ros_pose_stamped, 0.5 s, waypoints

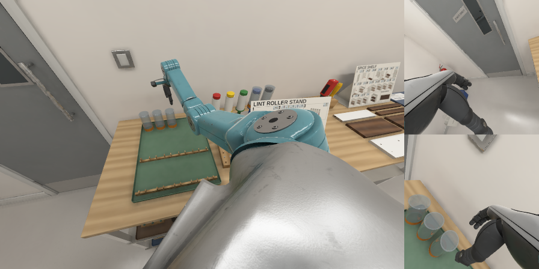R 598 -551 209, -1 0 -100, 82 -58 -1, 68, tips 15 5 124, 21 89 126, 4 89 126. L 458 335 529, 0 0 -100, -100 0 0, 96, tips 15 12 123, 21 -106 124, 4 -106 125. Base. Head -58 46. Camera 78 -68 619, 37 -59 -72, -85 -53 0
right_pose: {position: {x: 0.5976, y: -0.5508, z: 0.2092}, orientation: {x: -0.887, y: -0.461, z: 0.001, w: 0.003}}
right_gripper: {position: 0.0681}
right_thumb: {thumb_x: 0.0150, thumb_y: 0.0055, thumb_z: 0.1245}
right_index: {index_x: 0.0210, index_y: 0.0885, index_z: 0.1257}
right_middle: {middle_x: 0.0036, middle_y: 0.0888, middle_z: 0.1256}
left_pose: {position: {x: 0.4584, y: 0.3345, z: 0.5286}, orientation: {x: 0.707, y: -0.707, z: 0.000, w: 0.000}}
left_gripper: {position: 0.0960}
left_thumb: {thumb_x: 0.0151, thumb_y: 0.0120, thumb_z: 0.1231}
left_index: {index_x: 0.0212, index_y: -0.1057, index_z: 0.1242}
left_middle: {middle_x: 0.0041, middle_y: -0.1062, middle_z: 0.1253}
base: {forward: 0.0000, left: 0.0000, turn_left: 0.000}
head: {pan: -1.015, tilt: 0.799}

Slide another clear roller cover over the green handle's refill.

right_pose: {position: {x: 0.6107, y: -0.5412, z: 0.1704}, orientation: {x: -0.881, y: -0.473, z: -0.002, w: 0.002}}
right_gripper: {position: 0.0683}
right_thumb: {thumb_x: 0.0150, thumb_y: 0.0053, thumb_z: 0.1245}
right_index: {index_x: 0.0210, index_y: 0.0887, index_z: 0.1257}
right_middle: {middle_x: 0.0037, middle_y: 0.0886, middle_z: 0.1256}
left_pose: {position: {x: 0.4583, y: 0.3344, z: 0.5290}, orientation: {x: 0.707, y: -0.707, z: 0.000, w: 0.000}}
base: {forward: -0.0002, left: -0.0002, turn_left: 0.000}
